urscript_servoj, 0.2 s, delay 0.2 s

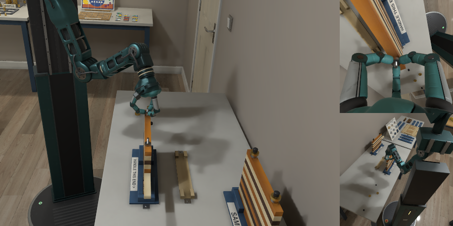R joints -44 15 110 -19 -89 -156, 404 268 221, 0 0 -100, -97 -25 0, 15, tips 0 -17 136, 13 8 136, -14 8 136. Torso joints 835. Base. Camera 1436 -112 864, -79 36 -50, 39 92 6
servoj([-0.7737, 0.2655, 1.9192, -0.3244, -1.5581, -2.7223])
rq_move(228)
set_thumb([0.000, -0.017, 0.136])
set_index([0.013, 0.008, 0.136])
set_middle([-0.014, 0.008, 0.136])
set_torso([0.835])
set_base([0.000, 0.000, 0.0000])

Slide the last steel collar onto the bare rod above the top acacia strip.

servoj([-0.7739, 0.2565, 1.9002, -0.3249, -1.5311, -2.7130])
rq_move(253)
set_thumb([0.000, -0.012, 0.133])
set_index([0.009, 0.003, 0.132])
set_middle([-0.010, 0.003, 0.132])
set_base([0.000, 0.000, -0.0001])
